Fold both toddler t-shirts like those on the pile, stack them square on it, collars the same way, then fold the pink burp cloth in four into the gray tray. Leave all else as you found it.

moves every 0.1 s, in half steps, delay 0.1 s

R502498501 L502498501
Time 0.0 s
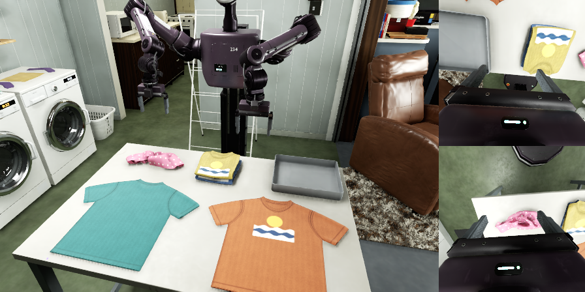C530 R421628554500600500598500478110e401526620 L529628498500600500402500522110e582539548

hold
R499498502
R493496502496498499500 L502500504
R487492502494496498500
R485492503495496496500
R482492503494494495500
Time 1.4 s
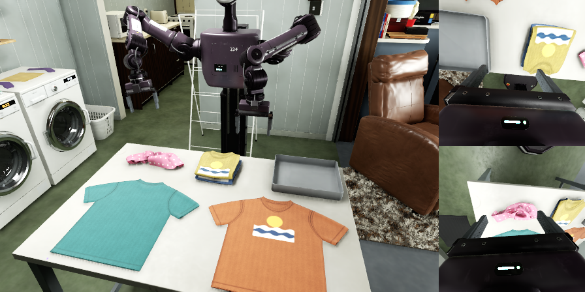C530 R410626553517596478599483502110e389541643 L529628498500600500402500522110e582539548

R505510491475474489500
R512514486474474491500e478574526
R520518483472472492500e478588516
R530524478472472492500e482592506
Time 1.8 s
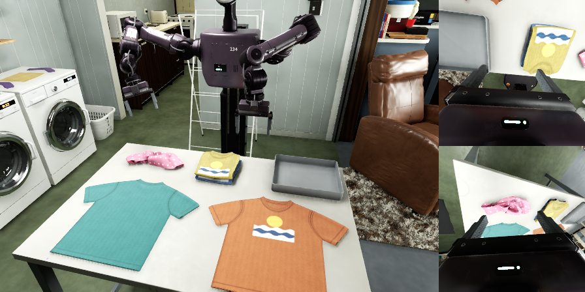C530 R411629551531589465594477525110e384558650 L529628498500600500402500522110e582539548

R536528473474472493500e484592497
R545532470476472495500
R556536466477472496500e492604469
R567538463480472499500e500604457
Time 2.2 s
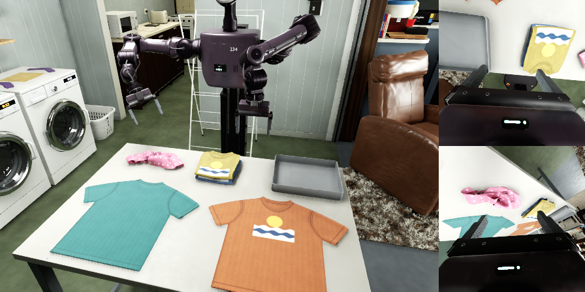C530 R419636544544579457585480549110e381577648 L529628498500600500402500522110e582539548

R580536456479470500500e506598444
R593534456479466503500e514592432
R606530457479462506500e520582419
R619522457479458509500e526570409
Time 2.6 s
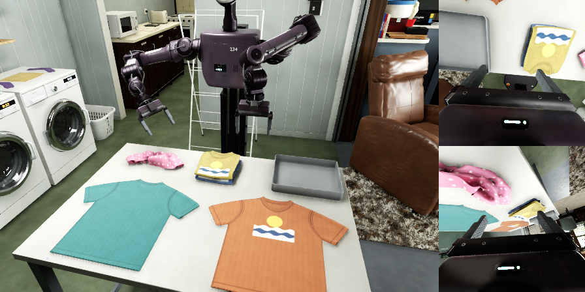C530 R438644534554573458570490571110e384597634 L529628498500600500402500522110e582539548

R629516461478454510500e534560403
R635510469477450514500e542546396
R639504477474446517500e548532393
R639500483472446520500e553520393
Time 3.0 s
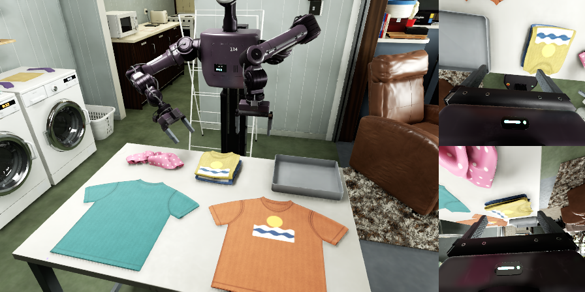C530 R470648525562572468534512593110e393607612 L529628498500600500402500522110e582539548

R635498490471444525500e559508395
R632494498469444526500e563494396
R622494505468442528500e568486403
R613494510468442531500e570476410
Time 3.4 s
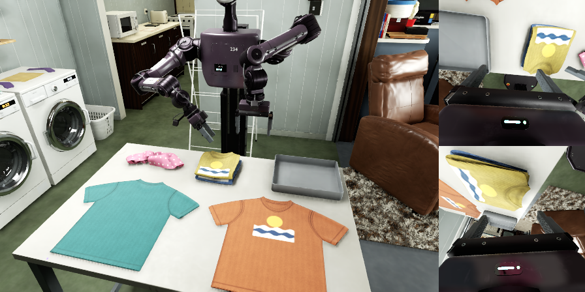C530 R499647524559578478487536592110e406606590 L529629498500600500402500522110e583539548

R602494514467444532500e573464415
R591496518466444534500e575460425
R579498518466446536500e575458435
R568500516467448535500e571454445
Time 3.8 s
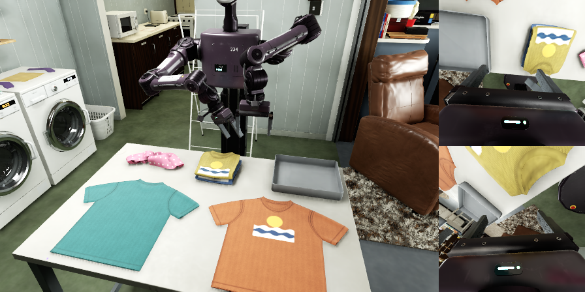C530 R518647527548585480445547569110e423598574 L529628498500600500402500522110e583539548

R556502514467450535500e572454454
R545500512467454535500e570454462
R538500511470458535500e566456470
R530500508471460533500e562460477
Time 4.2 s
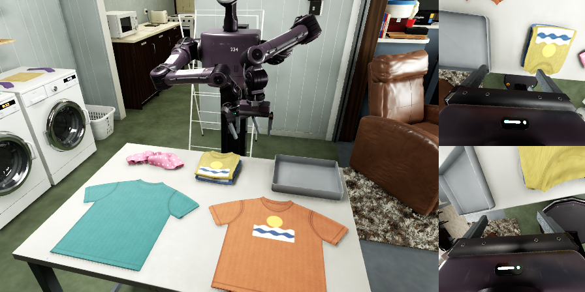C530 R531648529531591472411538527110e438588565 L530628498500600500402500522110e583539548

R524498505474464530500e557462483
R519498503475468529500e549460487
R513498501476470527500
R511496499479474524500
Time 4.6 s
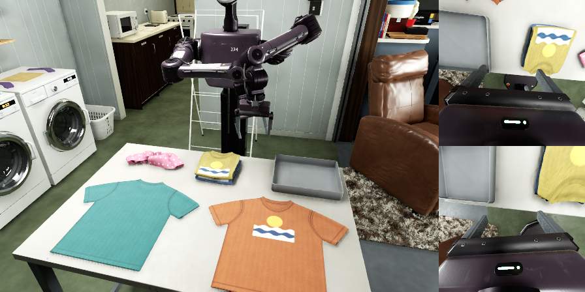C530 R535648530520590462402521499110e450579562 L530629498500600500402500522110e582539548

R508496499484478521500
R506496500487482518500
R503496500488488514500
R503496500491492511500
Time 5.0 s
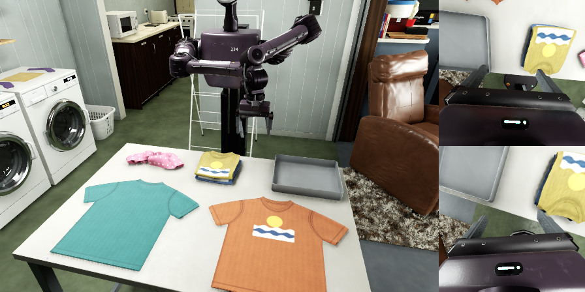C530 R537647529513588454402505482110e456575562 L530628498500600500402500522110e582539548

R502498501495494506500
hold
R497498503
R497498503500500500500
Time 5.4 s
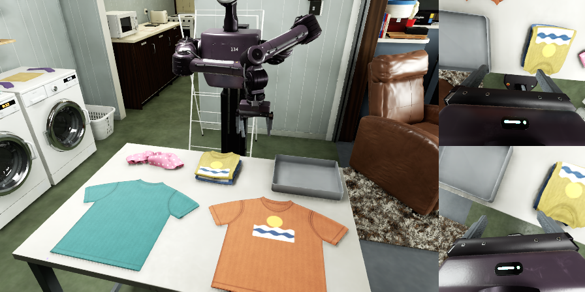C530 R537647528511587451402500479110e458574562 L530628498500600500402500522110e582539548

hold
hold
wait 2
R498496506
hold
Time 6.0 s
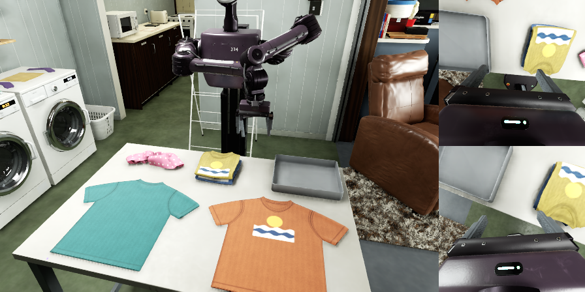C530 R537647529511587451402500479110e458574562 L530629498500600500402500522110e582539548

hold
hold
B502500499
B506501496
B511501492
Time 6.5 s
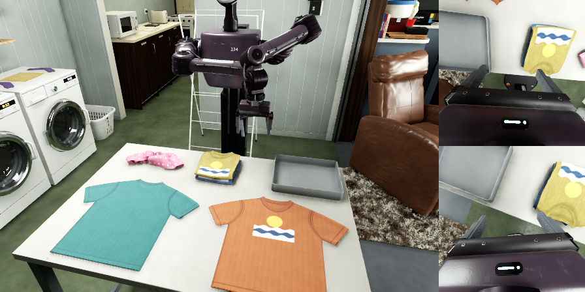C530 R537647529511587451402500479110e457574561 L529628498500600500402500522110e582539547

B517502487
B523503483
B529503480
B533503477
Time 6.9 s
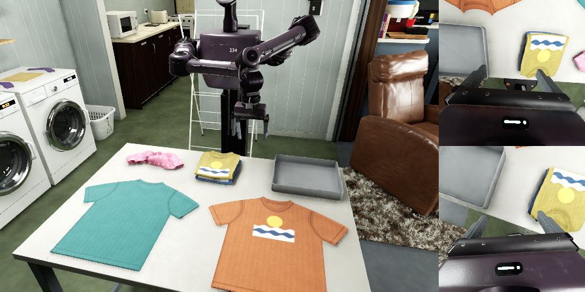C530 R530647517508587451401500484110e452574554 L521628487500600500404500527110e576539534

B537504474
B540504471
B543504469
B546504467
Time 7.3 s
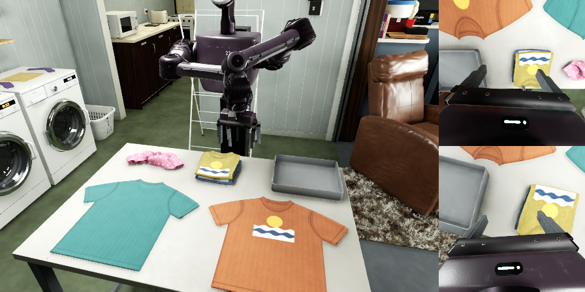C530 R519647502504587451400500491110e442574543 L507629472500600500406500534110e564539512

B548505466
B549505465
B550505465
B550504465
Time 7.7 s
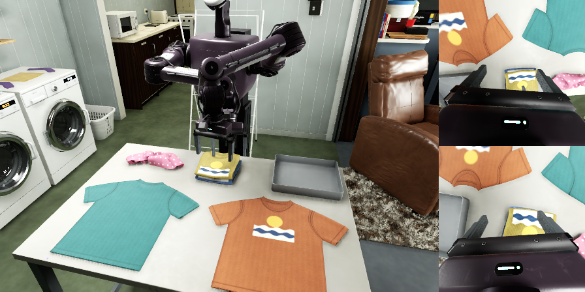C530 R501647480499587450400500502110e429574529 L486629452500600500410500544110e547539486

B548504465
B546504466
B545505468
B542504471
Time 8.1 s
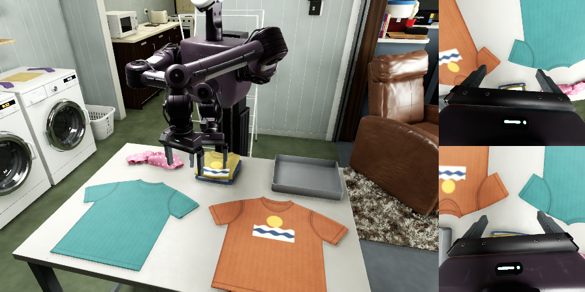C530 R480647462494587451401500512110e415574518 L463629435500600500415500553110e527539462

B538504473
B534504475
B530503478
B525502482
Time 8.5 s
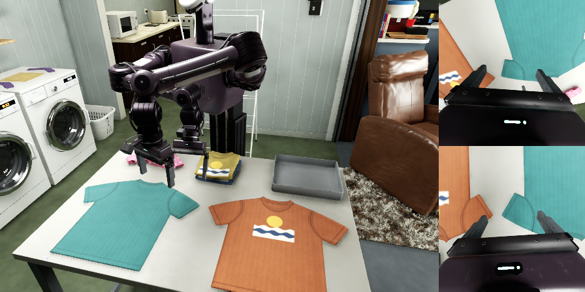C530 R464647449490587451402500520110e404574511 L444629424500600500420500560110e511539447

B520502486
B514502490
B508501494
hold
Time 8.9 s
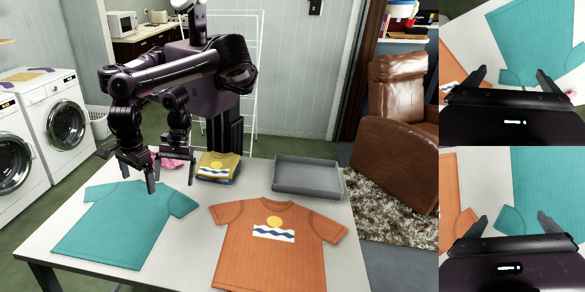C530 R455647443488587452403500524110e399574508 L434629419500600500422500563110e504539440

hold
hold
hold
hold
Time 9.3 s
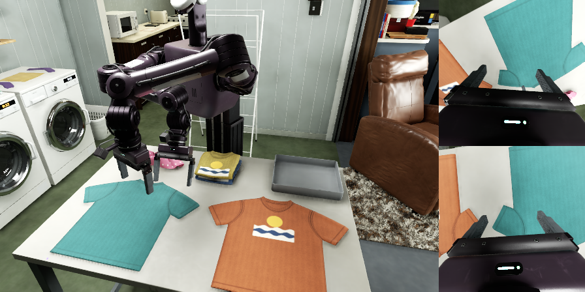C530 R455647443488587452403500524110e399574508 L434628419500600500422500563110e504539440

R504502501500500500490 L500506494496496502490
R510504504500500500480e510492495 L501512487492492503480
R515508505e514484493 L502518483490492505500
R516510503500498500470e514486493 L501524480490490505470
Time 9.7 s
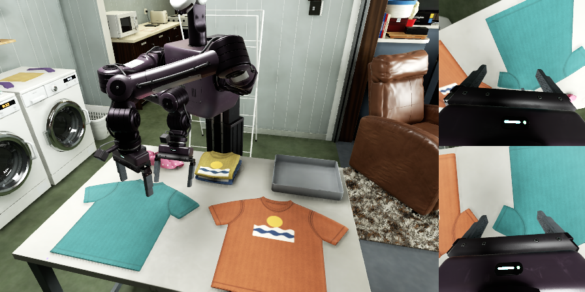C530 R457648443488587452403500524106e401572507 L434631416498600495420501560110e505541439

R517512502 L503528476489490506500e505526485
R517514502498500499478 L501530472488490505472e507534482
R519518503 L501534469488488505500e502534486
R521520503500500500490 L501538469486488507490e503534487
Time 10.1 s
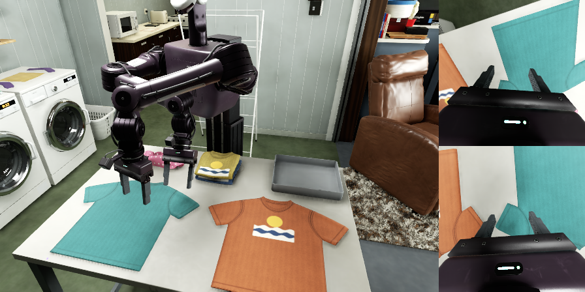C530 R461652443488587452403500524070e404573506 L435638409495599487415503552070e507547436

R521520503 L502540467486488507500e503534487
R520520501499498502490 L503540466486488507490e502540486
R521522503 L502542467486488507500e506550484
R519524503500500500490 L502542467486488507490e507554485
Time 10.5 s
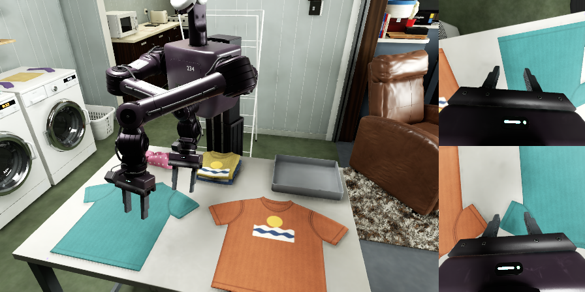C530 R465656443488587451403500523050e409576504 L435647402492597478411503545050e509555433

R519524503 L502542467486488507500e504546490
R516522503e510530498 L502538470488490505500e501538493
R510514504e499538502 L503522484492494503500
Re493536505 L500506497
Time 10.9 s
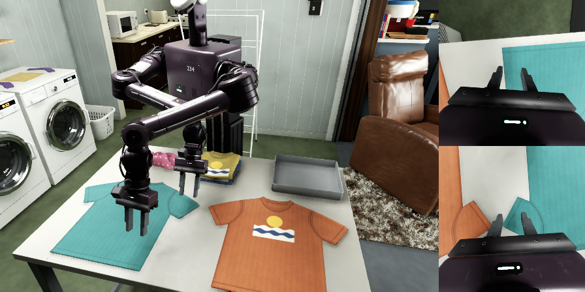C530 R469662443488587452403500523040e411582504 L436656395490594468407503537040e510563431

R500498503500500500496e492536506 L499498504499500502496
R503506503e499528504 L498510496496496502500
R509518502e504520501 L502530483492492503500e498536496
R510522501498498499500e507518501 L503538476489490506500e499544492
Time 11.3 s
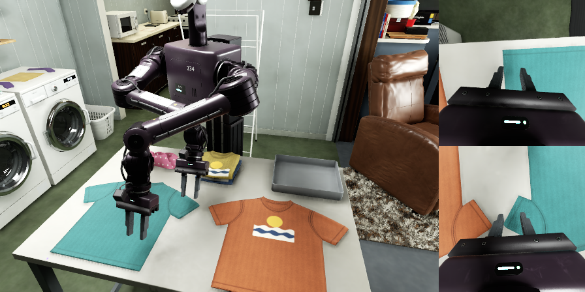C530 R470664443488587452403500523036e411588505 L435659393490593464406503534036e510566431

R509524502e505522504 L504540477489488506500
R507522504e505522504 L502534483488488505500
R505518504e503524505 L501530490488490505500
R502514504e502524507 L500526494490492505500e497534497
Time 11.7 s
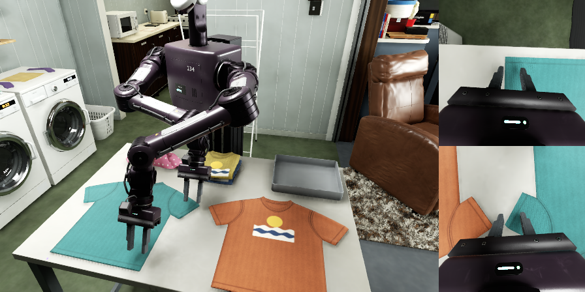C530 R471669443489587451402500522036e412593506 L436668388489589456403501526036e509572430

R500512503e500522506 L500520497490492505500e503536500
R502508501e502516504 L501512498
L500502500496498502500
hold
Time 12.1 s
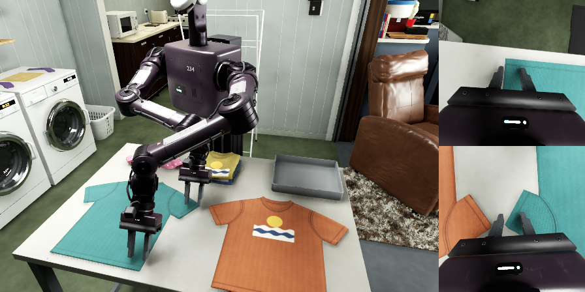C530 R472671443489587451403500522036e412596506 L436671387489587452402500522036e510576430

L500498506500500500500
hold
R500500503 L500500503
R500504503 L502504501
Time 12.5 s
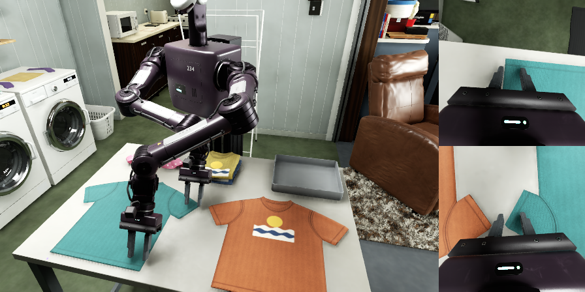C530 R471671443489587451402501522036e412596506 L436671388489587451402500522036e510576430

R500504503 L500506503
R500504503 L500506503
R500504503 L500506503
R500504503 L500504503
